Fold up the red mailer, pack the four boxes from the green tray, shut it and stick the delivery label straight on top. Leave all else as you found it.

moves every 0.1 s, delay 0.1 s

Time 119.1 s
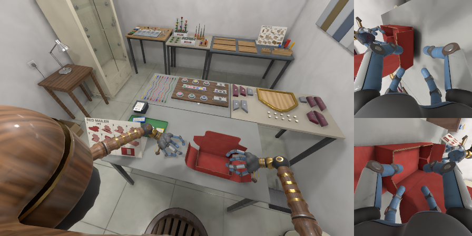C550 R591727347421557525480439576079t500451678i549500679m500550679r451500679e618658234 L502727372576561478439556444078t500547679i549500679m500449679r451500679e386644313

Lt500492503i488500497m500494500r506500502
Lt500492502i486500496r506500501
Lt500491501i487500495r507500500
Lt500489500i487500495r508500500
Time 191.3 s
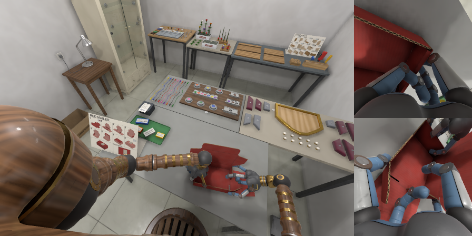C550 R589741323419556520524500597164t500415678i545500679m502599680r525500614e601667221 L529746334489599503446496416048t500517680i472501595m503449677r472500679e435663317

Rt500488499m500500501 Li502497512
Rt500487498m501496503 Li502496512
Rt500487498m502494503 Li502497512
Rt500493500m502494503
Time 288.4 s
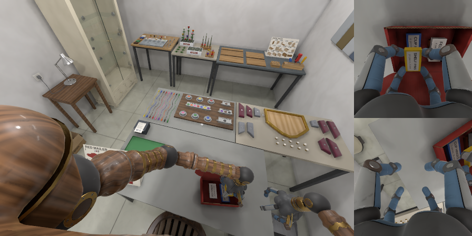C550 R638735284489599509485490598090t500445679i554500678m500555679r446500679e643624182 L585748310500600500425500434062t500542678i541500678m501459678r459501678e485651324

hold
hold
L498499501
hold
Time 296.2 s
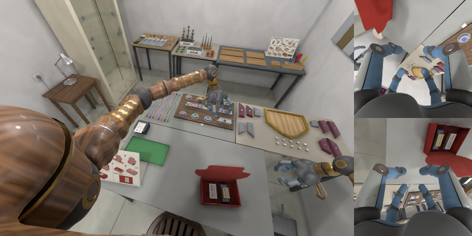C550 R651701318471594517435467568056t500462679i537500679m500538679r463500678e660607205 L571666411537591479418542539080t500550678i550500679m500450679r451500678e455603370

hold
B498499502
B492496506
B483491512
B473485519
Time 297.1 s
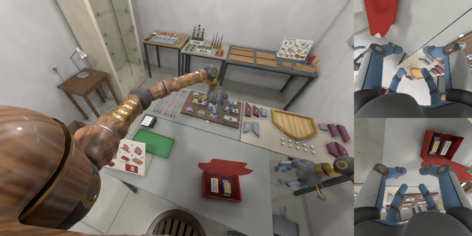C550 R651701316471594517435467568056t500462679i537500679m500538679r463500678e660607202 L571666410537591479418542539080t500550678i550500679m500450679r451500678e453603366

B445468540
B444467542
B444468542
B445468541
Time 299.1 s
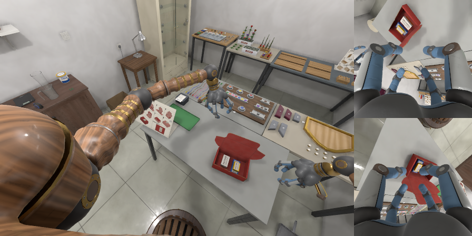C550 R651701318471594517435467568056t500462679i537500679m500538679r463500678e660607205 L571666411537591479418542539080t500550678i550500679m500450679r451500678e455603371

hold
R498500499 L498500499
R498503498e500505504 L498503498e505504500
R499508498e501511504 L498509498e505509500
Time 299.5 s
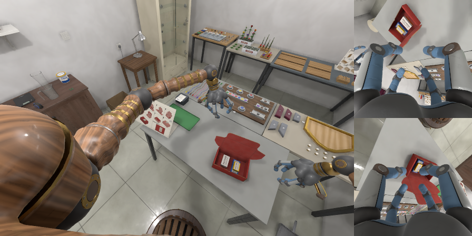C550 R651701317471594517435467568056t500462679i537500679m500538679r463500678e659608204 L571667410537591479418542539080t500550678i550500679m500450679r451500678e455604370

R499514499e501517505 L498514498e506515500
R499519500e500521505 L499518499e506519500
R498523500e500524505 L499523500e506521499
R498525500e499525505 L498526500e506523499
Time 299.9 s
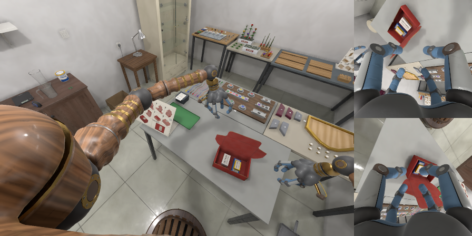C550 R651702318471594517435467568056t500462679i537500679m500538679r463500678e659609205 L571667411537591479418542539080t500550678i550500679m500450679r451500678e456605370

R499522499e500523505 L498523499e505522499
R499520499e500522504 L498521498e505521499
R498518499e500521504 L498518498e505519500
R498518499e501521504 L498518499e505519500
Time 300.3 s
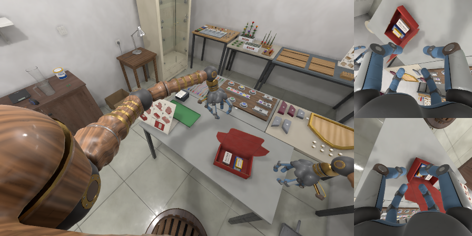C550 R651703317471594517435467568056t500462679i537500679m500538679r463500678e659610205 L571668410537591479418542539080t500550678i550500679m500450679r451500678e455605370

R499519499e501521504 L498519500e505520500
R499520499e501522505 L498521499e505520500
R499520500e500522505 L499521499e505520500
R498520500e500522505 L498520499e505520500
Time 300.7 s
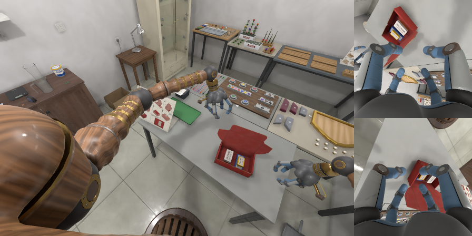C550 R651703317471594517435467568056t500462679i537500679m500538679r463500678e659609205 L571668411537591479418542539080t500550678i550500679m500450679r451500678e456605370

R498519499e500521504 L498519499e505520500
R498518499e500521504 L498518499e505520500
R499519499e500521504 L498519499e506520500
R499519499e500521504 L499519499e505519500
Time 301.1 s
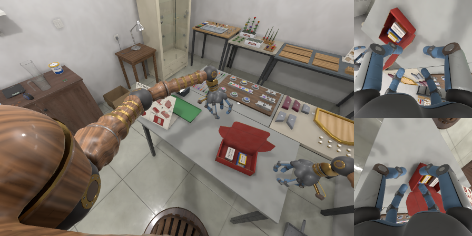C550 R651703318471594517435467568056t500462679i537500679m500538679r463500678e659609205 L571668411537591479418542539080t500550678i550500679m500450679r451500678e456605370

R499519499e500521504 L499520499e505519500
R499519500e500521504 L498519499e505519500
R498518500e501520504 L498518499e505519500
R498514499e502518503 L498514499e504518501
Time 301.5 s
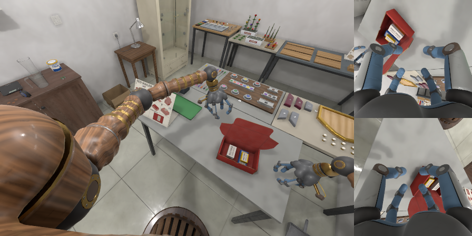C550 R651703318471594517435467568056t500462679i537500679m500538679r463500678e659609205 L571668411537591479418542539080t500550678i550500679m500450679r451500678e456605370

R499509499e502514503 L498509499e504513501
hold
L499500499
hold
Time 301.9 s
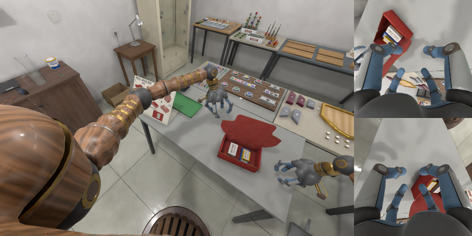C550 R651701317471594517435467568056t500462679i537500679m500538679r463500678e660607205 L571666411537591479418542539080t500550678i550500679m500450679r451500678e455603370

hold
hold
R503488511501498500500 L498502499i498500500m500502500
R508476522502496501500 L498505498t500494501i492500500m500508500r506500501
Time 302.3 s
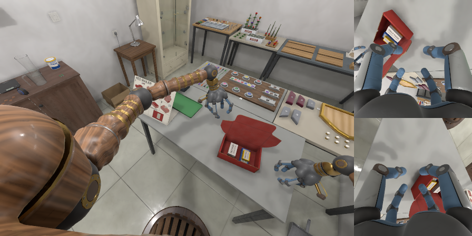C550 R651700318470594517434467568056t500462679i537500679m500538679r463500678e660607206 L571666411537591479418542539080t500550678i550500679m500450679r451500678e455604370

R510469528502494501500 L498508499t500489501i488500500m500512500r511500501
R510468529502494500500 L498509498t500489500i494500500m500506500r511500500
R511467530503494500500e508484532 L498509497501501500500t500494500i494500500m500506500r506500500
R511467530503494501500e507483533 L498509497t500497499i495500499m500505499r504500499
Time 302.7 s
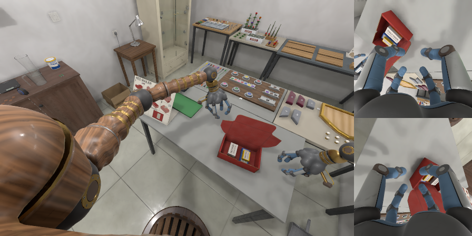C550 R656687331468593517429464561056t500462679i537500679m500538679r463500678e664600218 L571670410537591479418542539060t500539679i541500679m500459679r461500679e455606369

R511468531503493501500e505486536 L498509497t500499500i497500500m500503500r501500500
R512473533503493501500e503488540 L498508497500500499500
R514482537503493501500 L498506498
R514492539503493501500 L498505499
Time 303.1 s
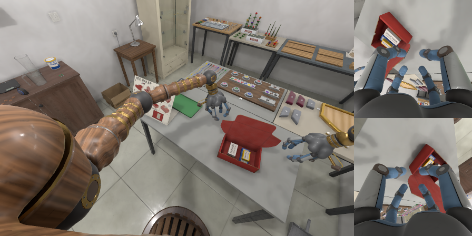C550 R662675345464592518424461551056t500462679i537500679m500538679r463500678e665595234 L571674409537591479419542540055t500537679i538500679m500462679r462500679e455608369

R510502532503494500500 L498505499
R507508522503496500500 L499504498500501500500
R504507511502498500500
R502503504501499499500
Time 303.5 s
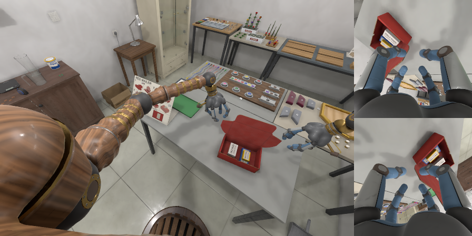C550 R667676358461590518421457543056t500462679i537500679m500538679r463500678e662596246 L571676409537591479419542541055t500537679i538500679m500462679r462500679e455608367

R500500501 L498499498
hold
hold
hold
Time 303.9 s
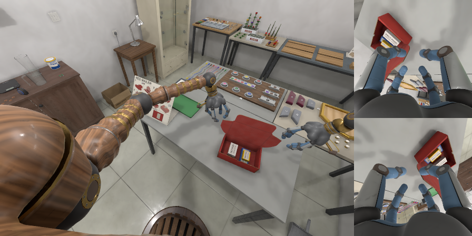C550 R668676359462591518420458543056t500462679i537500679m500538679r463500678e662596248 L571676409537591479419542541055t500537679i538500679m500462679r462500679e455609368

hold
hold
R499499498
hold
R498499498 L498499498
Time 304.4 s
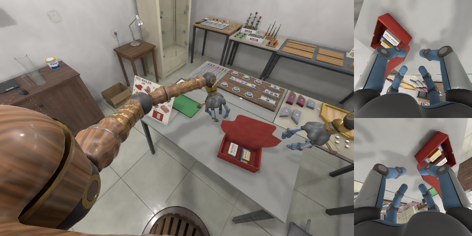C550 R668677359462591518420458543056t500462679i537500679m500538679r463500678e662596247 L571676409537591479419542541055t500537679i538500679m500462679r462500679e455609368

hold
L499499499
hold
R491499504e498498509 L507499495
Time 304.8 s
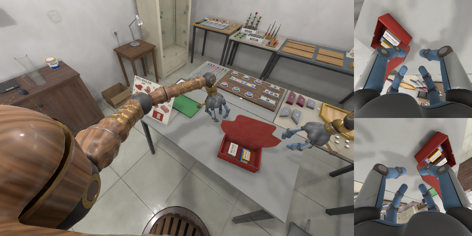C550 R668677359462591518420458543056t500462679i537500679m500538679r463500678e662597247 L571676408537591479419542541055t500537679i538500679m500462679r462500679e455609368

R476499512e497499515 L522499487
R467498517e496500517 L530499483500499500500
R467498516 L530499483
R470498514500500500500 L527499485t500501500
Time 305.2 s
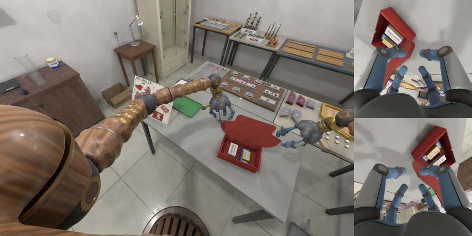C550 R658677364462591518420458543056t500462679i537500679m500538679r463500678e662596251 L581676403537591479419542540055t500537679i538500679m500462679r462500679e464608367

R472499513 L525499485e525495497
R477499511499503501500 L520499489500497500500
R485499509497508502500 L513499494497492502500
R491499508495511502500 L510498498495488502500
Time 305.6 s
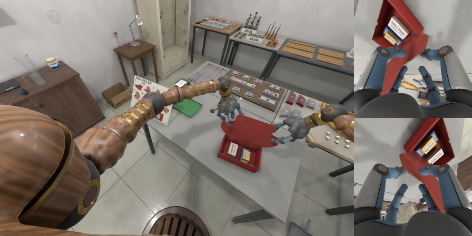C550 R647676370462591518422458546056t500462679i537500679m500538679r463500678e660597255 L591676398537591479417542537056t500538679i538500679m500462679r462500679e472606366

R492499507495512502500e496497515 L509499499495487502500
R493499505495511502500e496498511 L505499499495487503500
R498499500496511502500e498499507 L500499499496488502500
R501499497496511502500 L495499500496490502500
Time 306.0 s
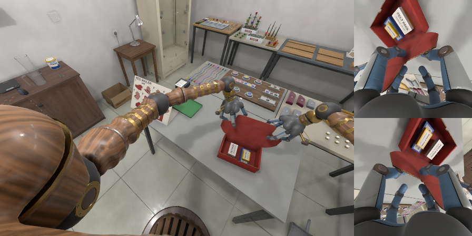C550 R645677373462591517433460562056t500462679i537500679m500538679r463500678e659596257 L595677398537591479410540516056t500538679i538500679m500462679r462500679e475606365

R502498496496510502500 L493499500496490502500
R502499496496510502500 L494500500496489502500
R502499495495512502500i499501500 L493500499495488503500i499500499
R502499495495513502500 L493500498495488503500
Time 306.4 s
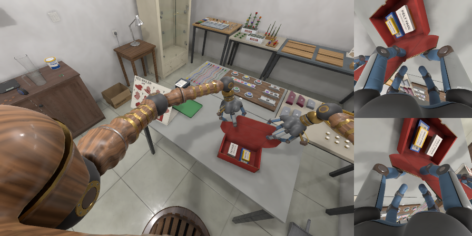C550 R646677372462591517446463575056t500462679i539500679m500538679r463500678e660596256 L593677398537591480407538499056t500538679i540500680m500462679r462500679e473607365

R502499495495512502500 L493500499495488503500i496500498
R501499495494513503500i496501499e499499503 L493500499495487503500i495500498
R501500494494514503500t500499500i495501498e500498503 L493500499495486503500i494500498
R501500494494514502500e500499501 L492500498494485503500i493500498
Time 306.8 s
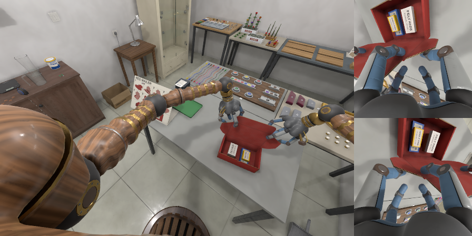C550 R647678370461591517463468587055t500463679i541500680m500538679r463500678e660596254 L591678398537591480408532478055t500537679i542500680m500462679r462500679e471609365

R501500494494514502500i494501498e500499501 L493499498494485503500i492500497
R500500494494515503500i493501497 L494500497494486503500e501499500
R499500495494514503500t500498500 L495500496494486503500t500501500i491498497
R497500495494513503500 L496500496495486503500i491497497
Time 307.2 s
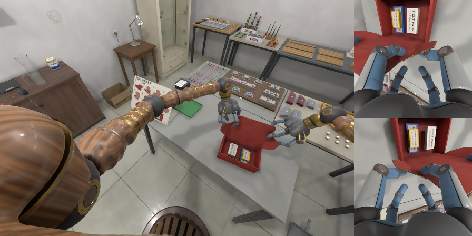C550 R648678367462591517485475596055t500463678i539500679m500538679r463500678e661595252 L589678397537591479414525456055t500537679i541502679m500462679r462500679e468610365

R497500495494513502500i495501498 L496500496495487503500i490497497
R496500496495513502500t500497501i495501499 L496500496494487503500t500502501i490496497
R495500496495512502500 L497501495494488503500t500503501i490496497
R495501496495511502500 L499501495495489502500i490496497
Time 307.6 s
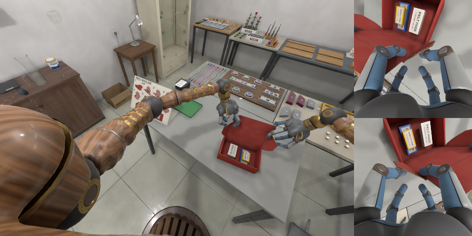C550 R648679366462591517505483598055t500464678i536499678m500538679r463500678e662595251 L588679396537591479424517438053t500535678i539502679m500462679r462500679e467612364

R495501497496511502500t500496502i498502500 L499501495496489502500t500504502i491495497
R493501497495512503500i500502500e499500503 L500501494495488503500t500505502
R490501498494513503500e499499505 L503502492494486503500i495495498
R488501501495512502500i502501500e498501506 L506502491495488503500t500504501
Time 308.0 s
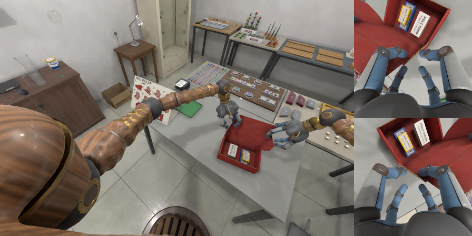C550 R646680365461591517523491597056t500462679i534501678m500538679r463500678e662595250 L588679394537591479435509424055t500538679i533501677m500462679r462500679e467613364

R486500503497508501500i503500501e498501507 L509501491497492502500i500495500
R487498502501501502500i503499501 L508498492499498497500i503496502e505500499
R492495499507495505500i503499501 L503496494501504491500t500501500i504497502
R497495497509494505500 L498495496501506490500t500500501i505499502
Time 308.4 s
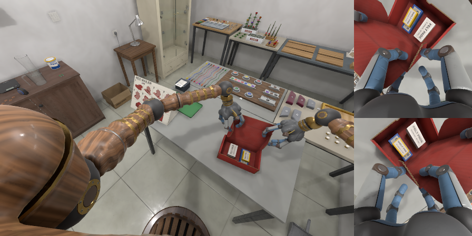C550 R641680366460590518530494595058t500460680i537500678m500538679r463500678e662597248 L591679391539589479441507419058t500540680i532497677m500462679r462500679e466615363

R498496497 Lt500499500i505501502
Rt500501499 Lt500498500i504503501
Rt500502499 Lt500498499
Lt500497499i501502500
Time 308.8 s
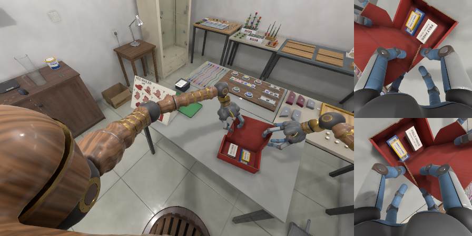C550 R641678365456587522526488596059t500459680i538500679m500538679r463500678e662599246 L591678390544587478438511422058t500540680i536498679m500462679r462500679e464617363

Rt500502499
R498498499503498502500t500502499 L498497499501502496500
R498496497508494504500 L497495497502506491500t500498499
R497494495511492506500t500502500 L496494496502508487500t500498499
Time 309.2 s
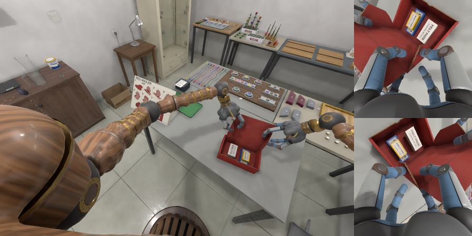C550 R641678365453585524523486596056t500462678i538500679m500538679r463500678e661601244 L591678390547585477437514424056t500539679i537500679m500462679r462500679e461619362

R497493495512491507500 L496493496502509486500t500498499
R498493496513491507500 L497494496502509486500
R498494496513491506500 L497494497502509486500
R498494496512491506500 L497494496501510486500
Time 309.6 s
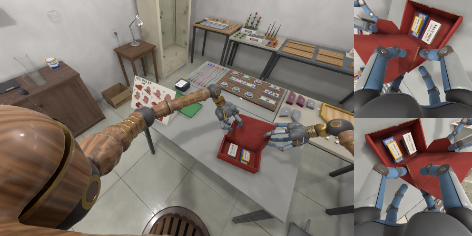C550 R640675364442575532512469594055t500463679i538500679m500538679r463500678e659610239 L591675389560575472431531434055t500537678i537500679m500462679r462500679e455626358

R497494497512491507500 L496494497501510486500
R495497492512492504500e494514494 L494497493505507488500
R491501485513496498500t500501500e495515475 L492501485510503491500m500500499e479518487
R488503480513499494500e493519463 L489504478512501492500t500500501e474521483
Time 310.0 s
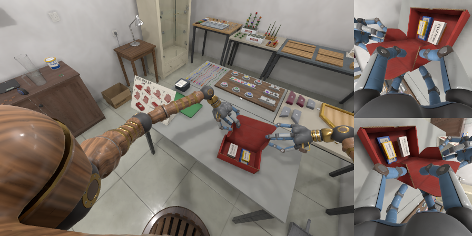C550 R639674361433565537503453588056t500463679i538500679m500538679r463500678e656616232 L589673386569565469431547445055t500537678i537500679m500462679r461500679e448633353

R488505478512500494500e490521464 L488506477512500493500
R489508480511501495500e488520468 L489509479510500495500r502499499
R490511482509500496500 L491511481508500496500t500501500m501501500
R490513483508500496500 L492513482508500496500
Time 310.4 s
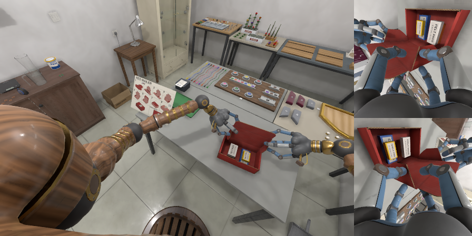C550 R635677353439562549498437578055t500463679i538500679m500538679r463500678e652625217 L586676379575563480436562455055t500537679i537500679m500462679r462499679e439643345

R490514484508500496500t500499500 L492516482507500496500r501501500
R490514485507500496500 L492516482507500496500r501502500
R490515486507500497500 L492516483507501496500
R491516486508500497500 L493518484507501496500t500500499
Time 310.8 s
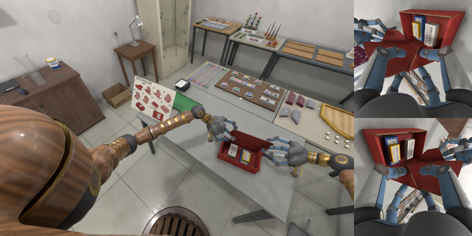C550 R632683347443560556494429570056t500462679i538500679m500538679r462500679e643634205 L582682372579560488440572463056t500538679i537500679m500463679r462498678e432652333

R492517488508499496500e482517484 L494519486507500496500r501503500
R492519489508499496500e482515487 L495520487507500496500
R492519491507500497500r501499501 L496521488507501496500t500499500r501502501
R493519492507500497500r501498501 L496521490507501496500i497500499m500503499r503501500e495510480
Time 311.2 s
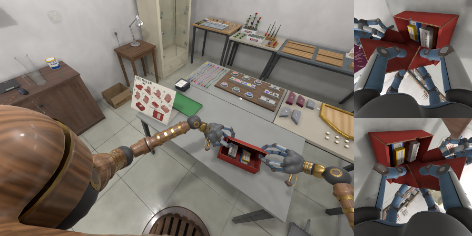C550 R629691342447556564489421560057t500462679i538500679m500538679r462501678e634642197 L580690367583556495445579473056t500539678i537500679m500463679r462500678e429660320

R493520493508499496500 L497522491507501496500t500495498i492500497m500508497r507500498e495509482
R494516496506499497500 L497518493505502496500e496506488
L495510496500504495500e495499500
L490504500496507493500t500499500i499500500m499500500r503500499
